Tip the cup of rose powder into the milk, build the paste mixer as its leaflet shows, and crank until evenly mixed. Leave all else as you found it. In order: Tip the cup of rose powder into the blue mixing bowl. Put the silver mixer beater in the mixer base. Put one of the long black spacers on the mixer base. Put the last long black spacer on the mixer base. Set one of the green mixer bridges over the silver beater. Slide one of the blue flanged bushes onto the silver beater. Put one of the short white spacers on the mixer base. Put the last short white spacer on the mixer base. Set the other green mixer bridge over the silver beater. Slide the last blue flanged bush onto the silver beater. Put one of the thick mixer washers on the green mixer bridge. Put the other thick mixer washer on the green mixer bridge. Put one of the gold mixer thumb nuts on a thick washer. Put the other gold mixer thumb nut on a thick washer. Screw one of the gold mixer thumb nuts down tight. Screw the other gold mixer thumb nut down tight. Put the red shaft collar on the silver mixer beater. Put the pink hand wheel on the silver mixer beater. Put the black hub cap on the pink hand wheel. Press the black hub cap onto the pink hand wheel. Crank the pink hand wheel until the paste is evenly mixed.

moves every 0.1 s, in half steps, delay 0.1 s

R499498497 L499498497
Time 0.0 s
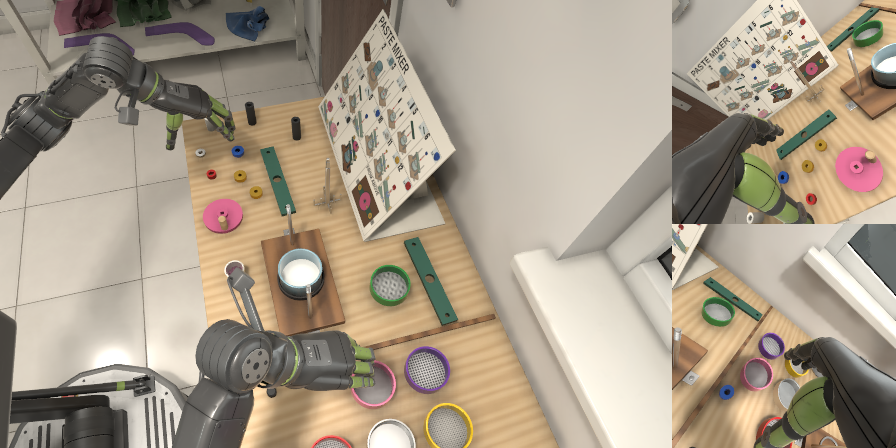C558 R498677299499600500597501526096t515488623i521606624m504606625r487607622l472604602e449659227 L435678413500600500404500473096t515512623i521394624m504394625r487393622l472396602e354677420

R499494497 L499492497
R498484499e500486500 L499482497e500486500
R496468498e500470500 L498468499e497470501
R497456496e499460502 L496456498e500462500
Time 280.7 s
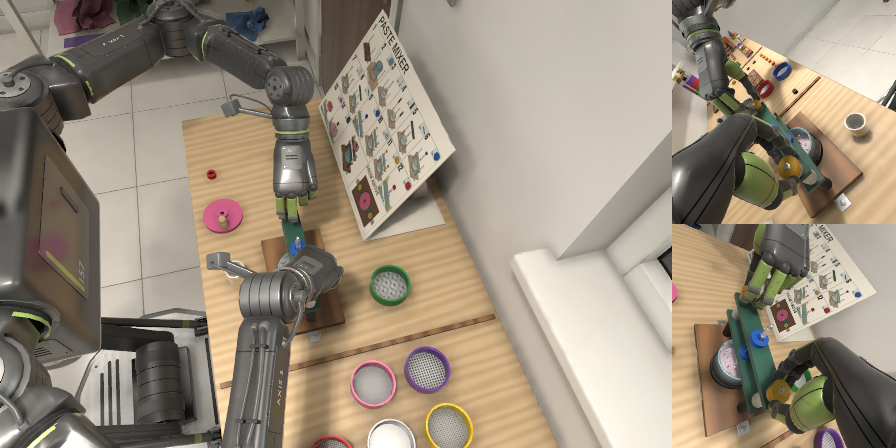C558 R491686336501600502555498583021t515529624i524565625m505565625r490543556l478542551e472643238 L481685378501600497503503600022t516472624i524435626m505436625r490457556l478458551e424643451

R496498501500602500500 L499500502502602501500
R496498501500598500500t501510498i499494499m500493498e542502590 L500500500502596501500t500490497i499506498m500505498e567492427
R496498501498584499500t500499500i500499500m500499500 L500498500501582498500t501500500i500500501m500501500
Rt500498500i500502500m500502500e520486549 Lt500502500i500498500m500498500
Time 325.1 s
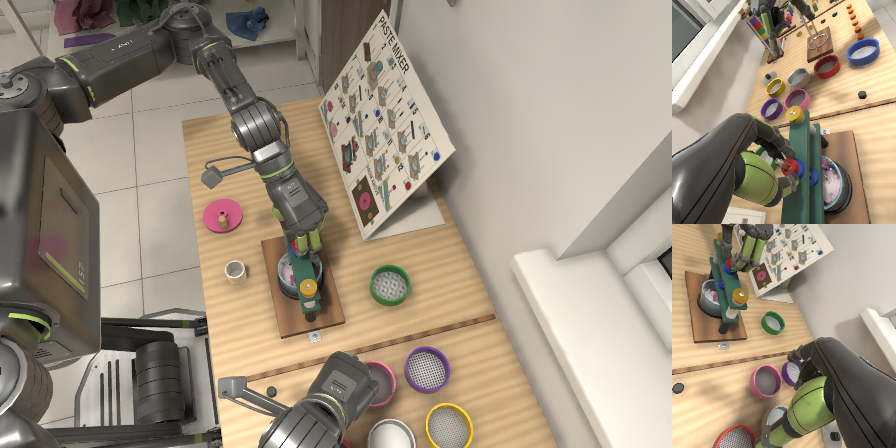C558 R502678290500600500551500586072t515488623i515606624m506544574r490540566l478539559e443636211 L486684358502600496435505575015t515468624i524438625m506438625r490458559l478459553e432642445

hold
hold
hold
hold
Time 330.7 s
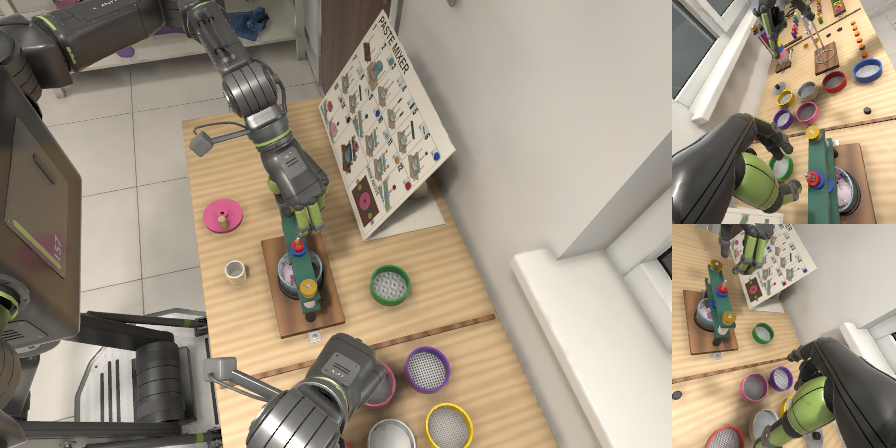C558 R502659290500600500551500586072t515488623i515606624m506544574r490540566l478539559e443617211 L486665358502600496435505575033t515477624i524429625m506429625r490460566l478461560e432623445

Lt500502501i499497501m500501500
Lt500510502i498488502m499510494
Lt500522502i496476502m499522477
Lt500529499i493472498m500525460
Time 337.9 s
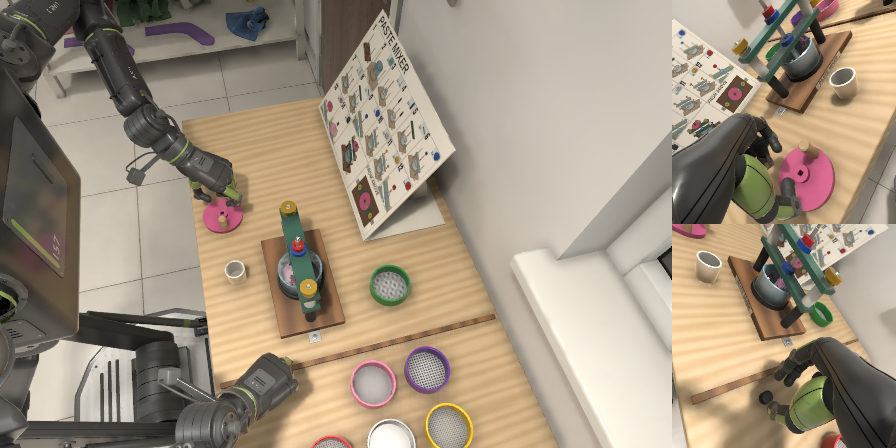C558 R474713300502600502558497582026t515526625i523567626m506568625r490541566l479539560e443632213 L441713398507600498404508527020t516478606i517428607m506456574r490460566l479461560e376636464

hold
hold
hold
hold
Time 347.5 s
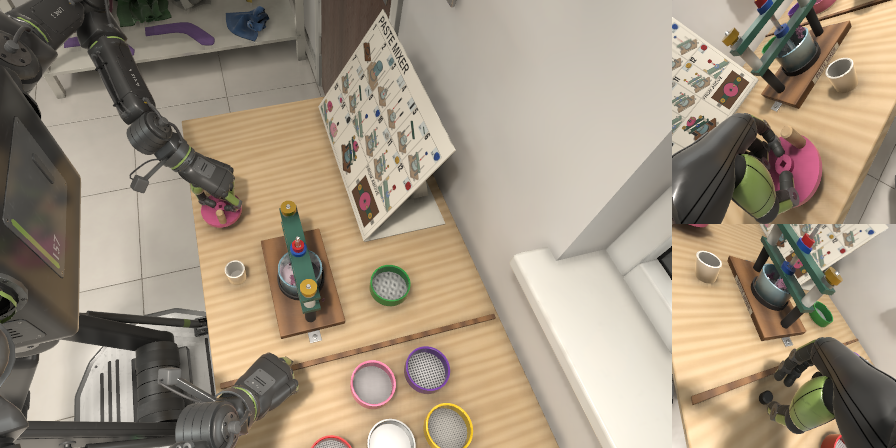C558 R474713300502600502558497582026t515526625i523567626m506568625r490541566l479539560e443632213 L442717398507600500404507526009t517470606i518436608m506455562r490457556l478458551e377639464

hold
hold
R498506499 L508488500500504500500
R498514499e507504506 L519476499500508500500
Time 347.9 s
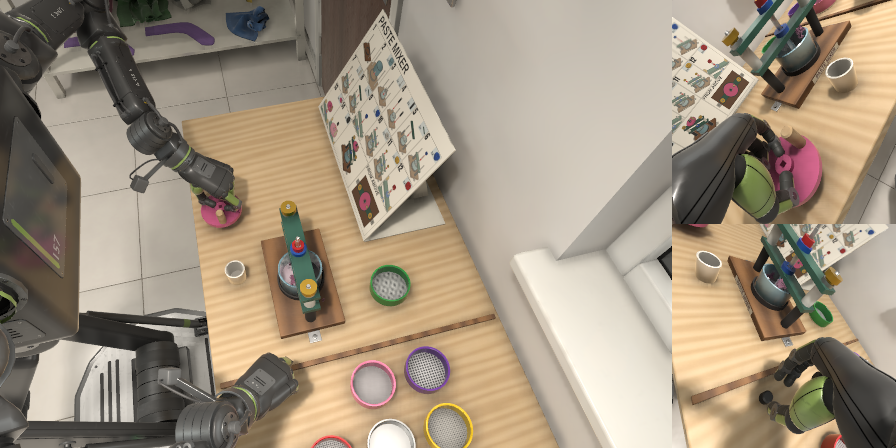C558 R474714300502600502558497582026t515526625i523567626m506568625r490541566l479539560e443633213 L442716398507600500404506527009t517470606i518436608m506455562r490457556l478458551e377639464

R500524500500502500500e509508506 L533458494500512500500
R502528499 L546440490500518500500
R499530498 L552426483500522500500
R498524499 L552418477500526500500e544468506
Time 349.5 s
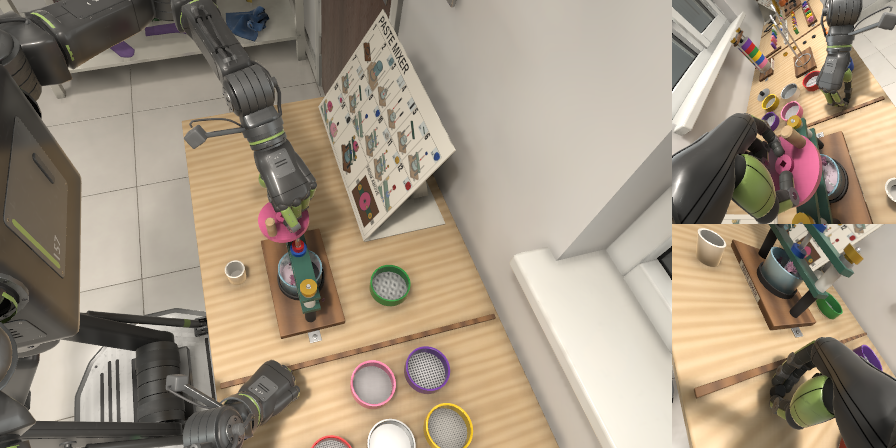C558 R474722300502600502558497581009t516534624i524558625m507558625r490540563l479540557e445636215 L483672361503600495449506586009t517470606i518436608m506455562r490457556l478458551e427622450

Rr500500497l500500498 L522508481501508498500
L508506494500504500500
Rr500500497l500500498
L498500501
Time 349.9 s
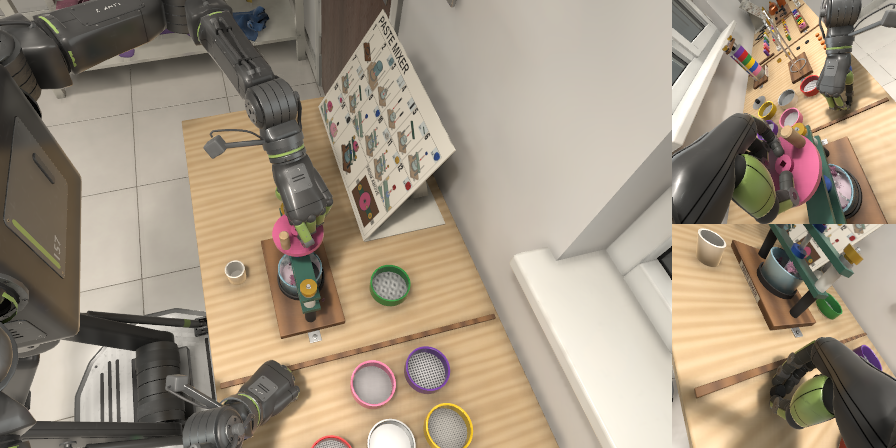C558 R474722300502600502558497581009t516534624i524558625m505557625r490540559l479540554e445636215 L487674357503600495455506589009t517470606i518436608m506455562r490457556l478458551e433624444

Rr500501497l500501498
hold
hold
Rr499501499l500501499
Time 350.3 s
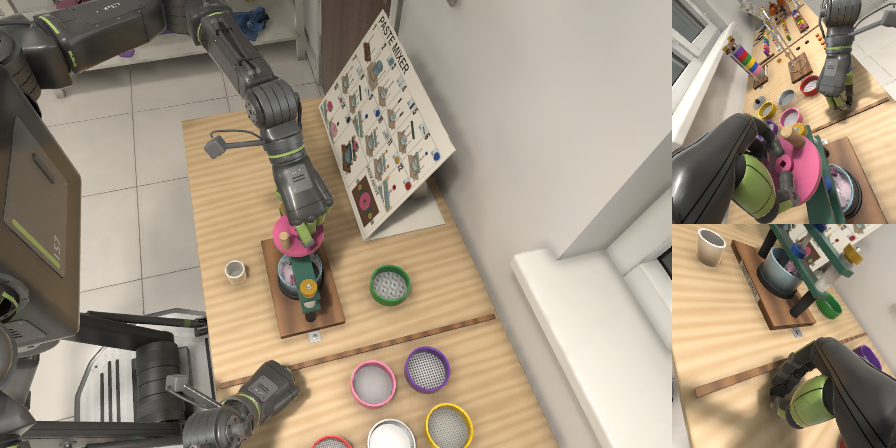C558 R474722300502600502559497581009t516534624i524558625m505557625r490541557l479541552e445636215 L487674357503600495455506589009t517470606i518436608m506455562r490457556l478458551e433624444

L495498503
hold
Rt500515495r500502499l500501499
hold
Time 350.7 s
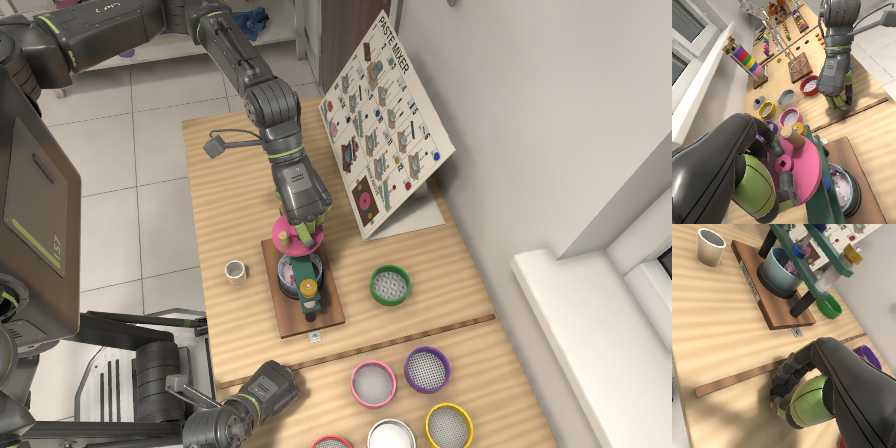C558 R474722300502600502559497581009t516534624i524558625m505557625r490542556l478541552e445636215 L487674357503600495455506589009t517470606i518436608m506455562r490457556l478458551e433624444

hold
hold
hold
hold
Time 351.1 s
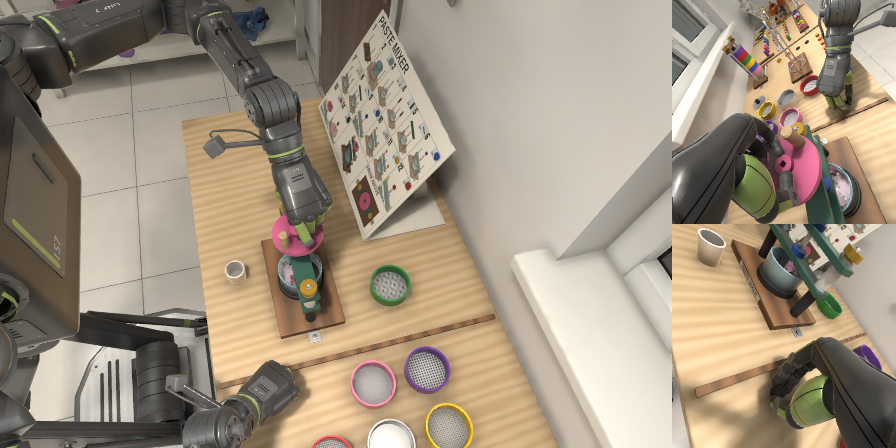C558 R474722300502600502559497581009t516534624i524558625m505557625r490543555l478542551e445636215 L487674357503600495455506589009t517470606i518436608m506455562r490457556l478458551e433624444

L498498501
L498502501502500501500
L498506501501498504500
L498510501501498504500
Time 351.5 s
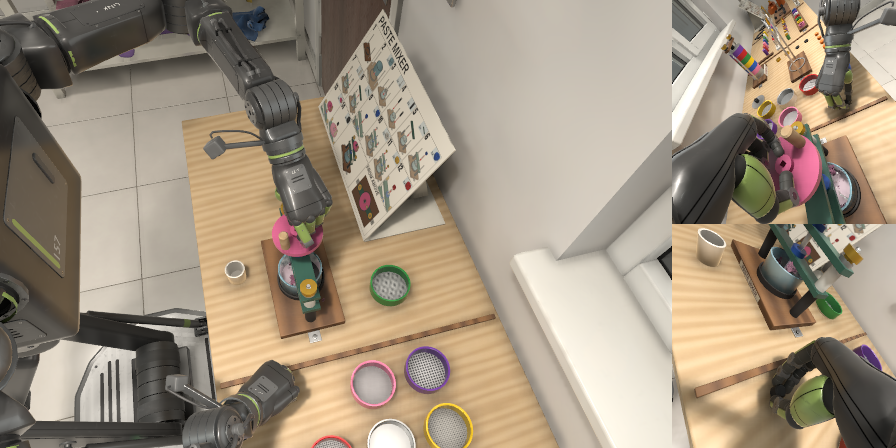C558 R474722300502600502559497581009t516534624i524558625m505557625r490543555l478542551e445636215 L487675357502600495454505589009t517470606i518436608m506455562r490457556l478458551e433625444

L498512501503500505500
L497510503
L498510501
L498510501
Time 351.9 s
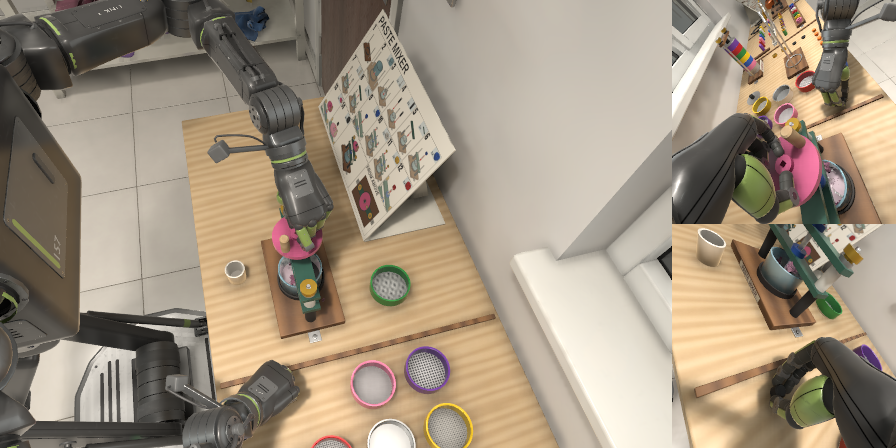C558 R474722300502600502559497581009t515534624i524558625m505557625r490543555l478542551e445636215 L487678357499600497454503589009t517470606i518436608m506455562r490457556l478458551e434626443

L498508501
L498508501
L498508501
L498508501
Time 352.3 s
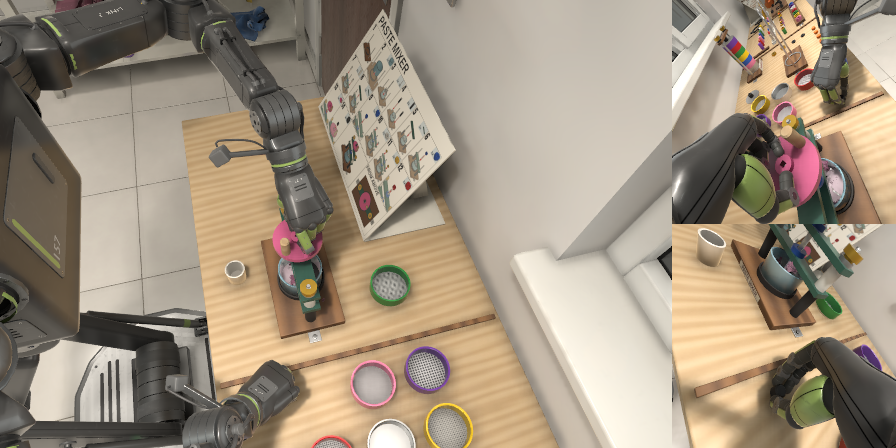C558 R474722300502600502559497581009t515534624i524558625m505557625r490543555l478542551e445636215 L487680358499600496454503589009t517470606i518436608m506455562r490457556l478458551e434627443

Rt499514495i498491497
L498502501
hold
hold
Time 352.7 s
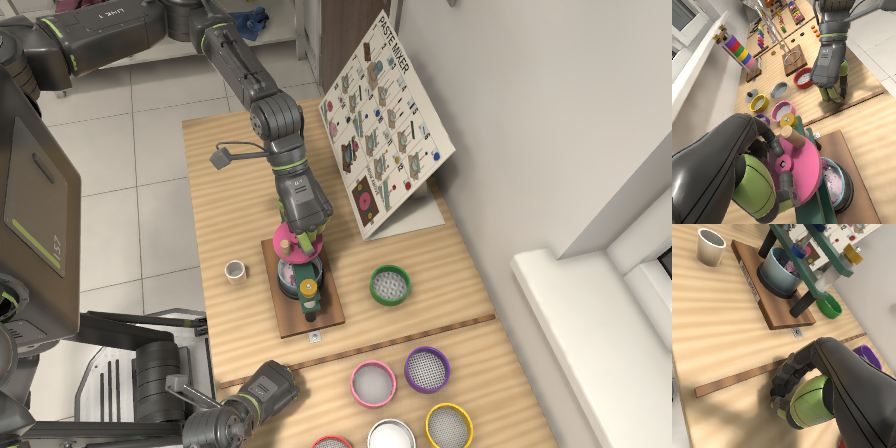C558 R474722300502600502559497581009t515534624i523558625m505557625r490543555l478542551e445636215 L487682358499600496454503589009t517470606i518436608m506455562r490457556l478458551e434628443

hold
hold
hold
hold
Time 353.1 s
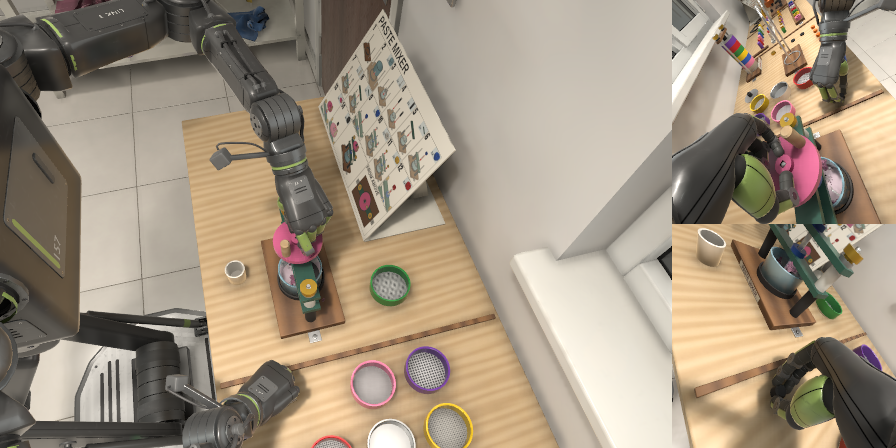C558 R474722300502600502559497581009t515534624i523558625m505557625r490543555l478542551e445636215 L487682358499600496454503589009t517470606i518436608m506455562r490457556l478458551e434628443

hold
hold
hold
hold
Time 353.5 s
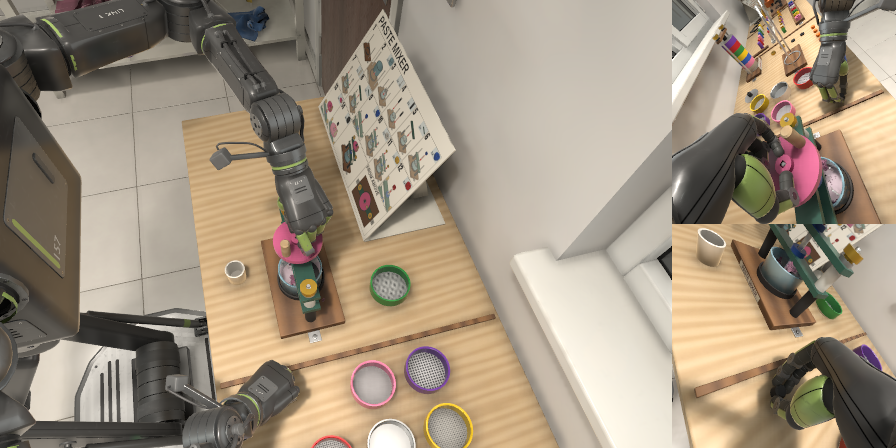C558 R474722300502600502559497581009t515534624i523558625m505557625r490543555l478542551e445636215 L487681358499600496454503589009t517470606i518436608m506455562r490457556l478458551e434628443

hold
hold
hold
hold
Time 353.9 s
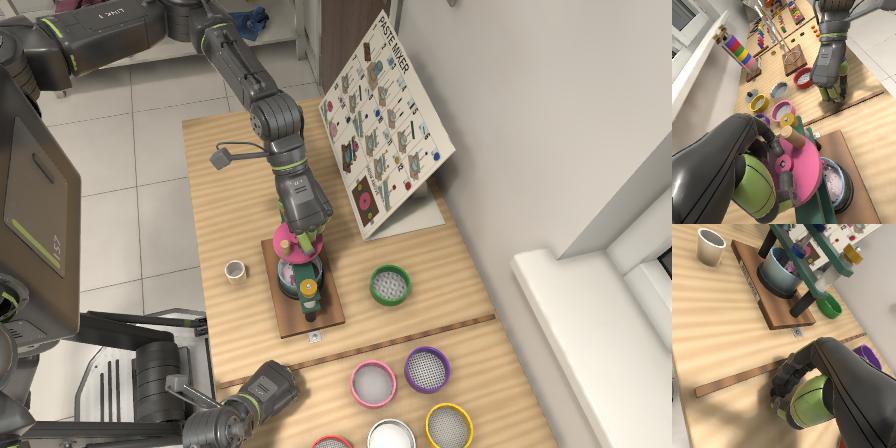C558 R474722300502600502559497581009t515534624i523558625m505557625r490543555l478542551e445636215 L487681358500600496454503589009t517470606i518436608m506455562r490457556l478458551e434628443

hold
hold
hold
hold
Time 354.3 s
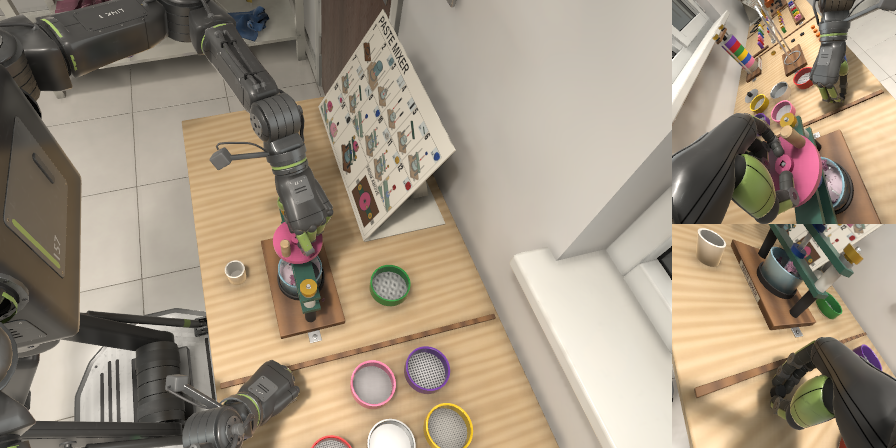C558 R474722300502600502559497581009t515534624i523558625m505557625r490543555l478542551e445636215 L487681358499600496454503589009t517470606i518436608m506455562r490457556l478458551e434628443

hold
hold
hold
hold
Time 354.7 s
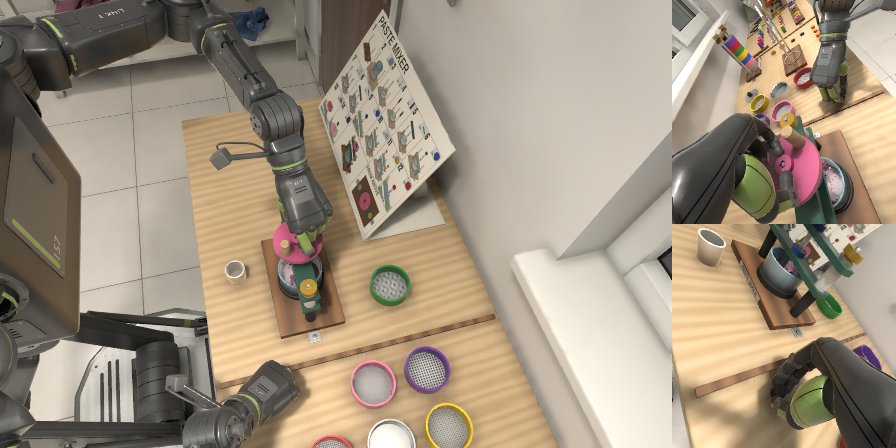C558 R474722300502600502559497581009t515534624i523558625m505557625r490543555l478542551e445636215 L487681358499600496454503589009t517470606i518436608m506455562r490457556l478458551e434628443

Rt500514496m500492496
hold
hold
hold
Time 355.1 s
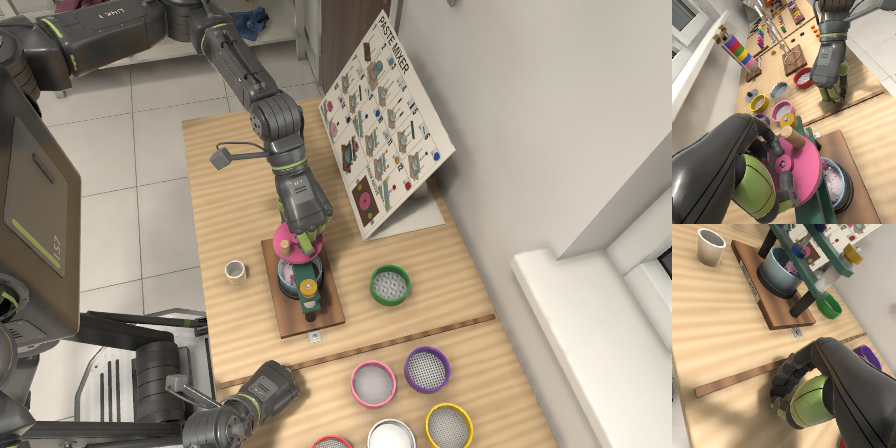C558 R474722300502600502559497581009t515533624i523558625m506557625r490543555l478542551e445636215 L487682358499600496454503589009t517470606i518436608m506455562r490457556l478458551e434628443

hold
hold
hold
hold
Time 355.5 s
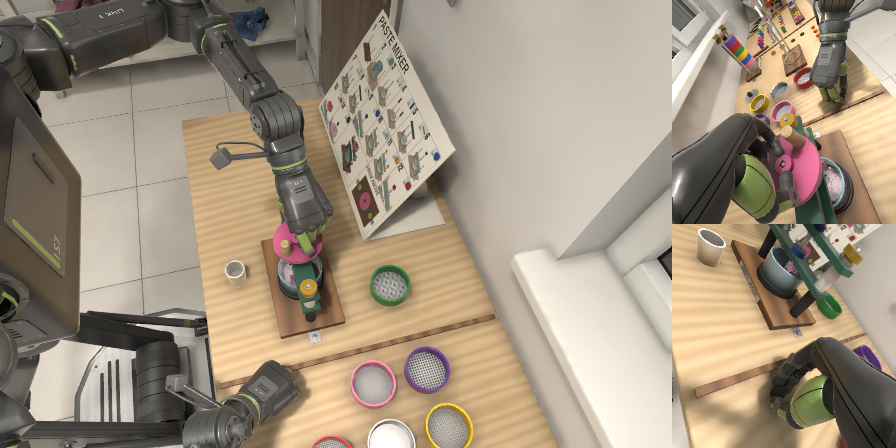C558 R474722300502600502559497581009t515533624i523558625m506557625r490543555l478542551e445636215 L487681358499600496454503589009t517470606i518436608m506455562r490457556l478458551e434628443

hold
hold
hold
hold
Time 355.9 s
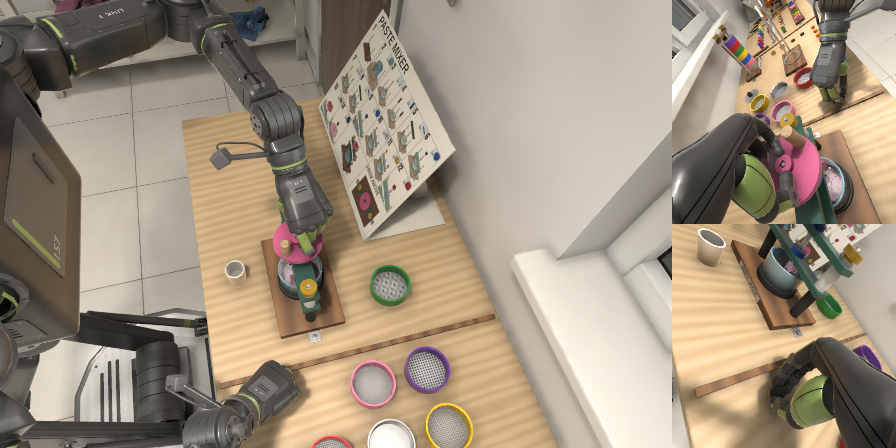C558 R474722300502600502559497581009t515533624i523558625m506557625r490543555l478542551e445636215 L487681358499600496454503589009t517470606i518436608m506455562r490457556l478458551e434628443

hold
hold
hold
hold
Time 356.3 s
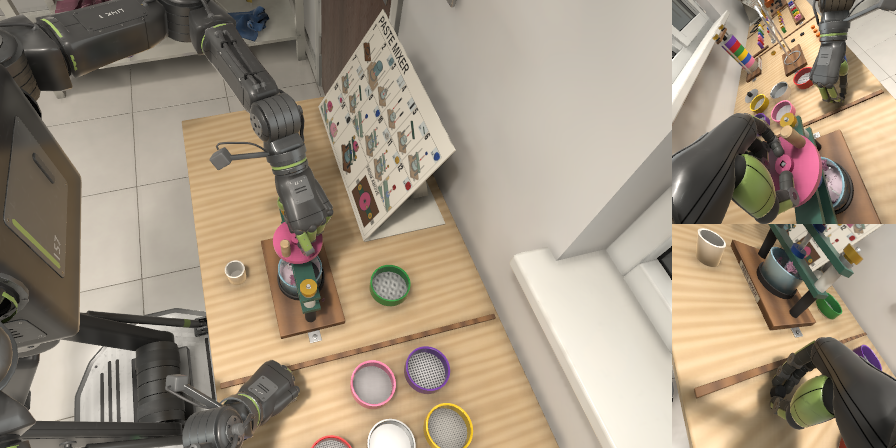C558 R474722300502600502559497581009t515533624i523558625m506557625r490543555l478542551e445636215 L487681358499600496454503589009t517470606i518436608m506455562r490457556l478458551e434628443

hold
hold
hold
hold
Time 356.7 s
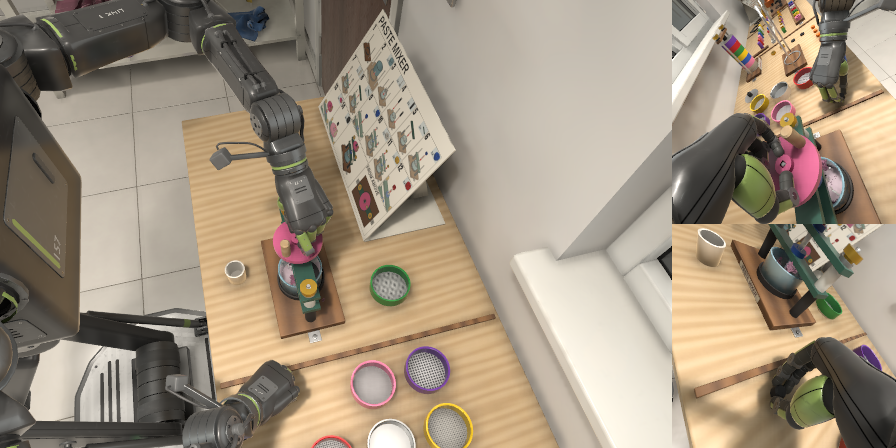C558 R474722300502600502559497581009t515533624i523558625m506557625r490543555l478542551e445636215 L487681358499600496454503589009t517470606i518436608m506455562r490457556l478458551e434628443

hold
hold
L498502499
L498508499
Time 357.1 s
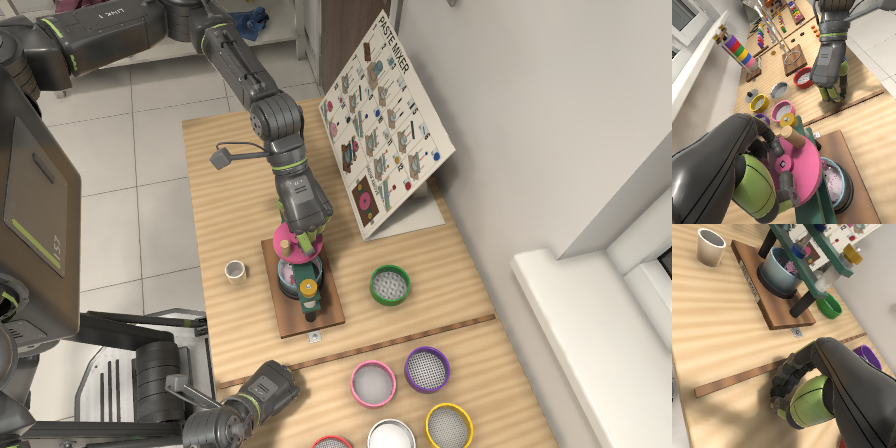C558 R474722300502600502559497581009t515533624i523558625m506557625r490543555l478542551e445636215 L487682358500600496454503589009t517470606i518436608m506455562r490457556l478458551e434628443

L498510501
L498508501t501493497i501506498
R499492502 Lt500498499i500502499
R501480502501498498500t500513496m500493496 Lt500501500i500499500
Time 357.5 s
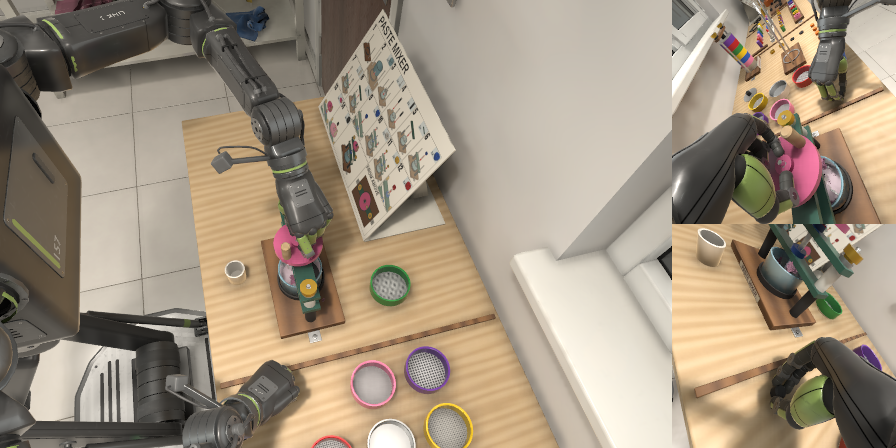C558 R474722300502600502559497581009t515533624i523558625m506557625r490543555l478542551e445636215 L487684358499600497454503589009t517470606i518436608m506455562r490457556l478458551e434629443

R510460511501494498500 Lt500504501i500497500
R518440517500488500500 L498498501t500505500i500495500
R530424527498482499500 Lt499507501i499494500m500501505r500502504l501502502
R539414533498478499500 L498498501t499504499m500501506r500501503l500501503
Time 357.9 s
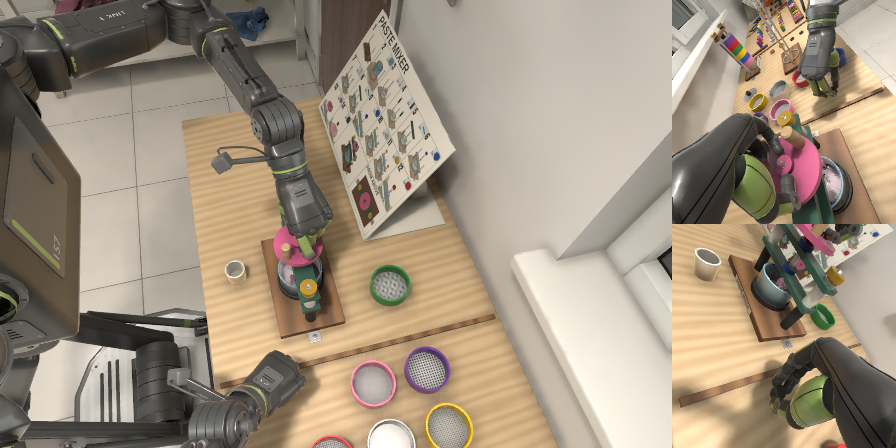C558 R478712302502600502553497585009t515533624i523557625m506557624r490543555l478542551e446633214 L487684357500600497454503589016t517474607i518432608m506455563r490457556l478458551e434629443

R542412538499476502500 L498486501m500499507r500502506l501502506
R544410539501476502500 L497472503500498500500t500500499m500500506r500501504
R545410541500476500500 L495456509m500500505r500500504l500500503e498470508
R542414546500474500500e548474536 L490448520500496500500r500500502l500500502
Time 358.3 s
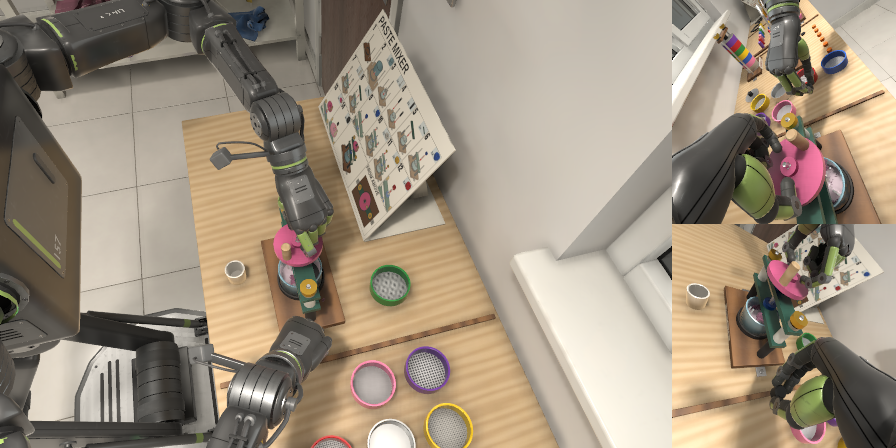C558 R489690312501600503535497594009t515533624i523557625m506557624r490543555l478542551e455625219 L487679358499600496453503588020t516477606i517428608m506456572r490459563l478461557e434625444

R541418554502474501500e554474545 L484458545500490500500m500500502r500500502
R539426564500476500500 L478476569500484500500r500500502
R533444577500476500500 L472492588502480501500r500500502l501500501
R524460587500476500500t501514496m500494498 L468502597502478501500r500501501
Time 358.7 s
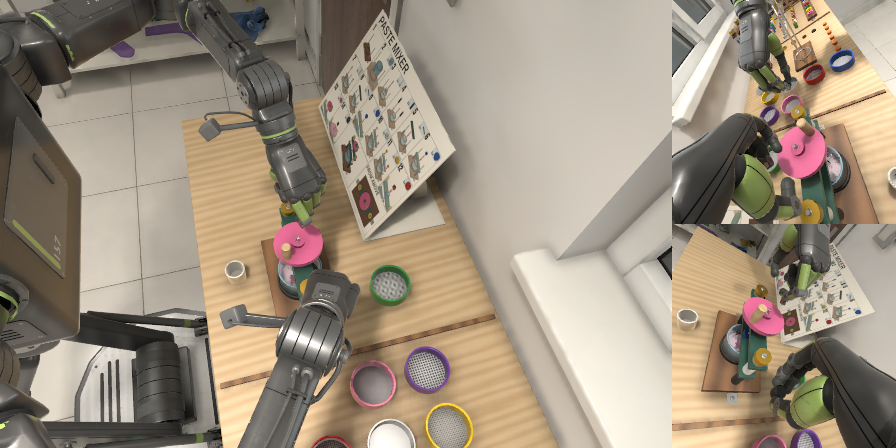C558 R498676323501600503519497598009t515533624i523557625m506557624r490543555l478542551e464621227 L483673369500600497445503584020t516477606i517428608m506456574r490459565l478461559e427622450

R506476595500476500500 L467506601502476501500r500501501
R485490595500476500500e550502584 L467506601502476501500
R460498587500476500500e540498577 L467504599502478499500
R443498576502476499500e529498564 L468504597502478499500
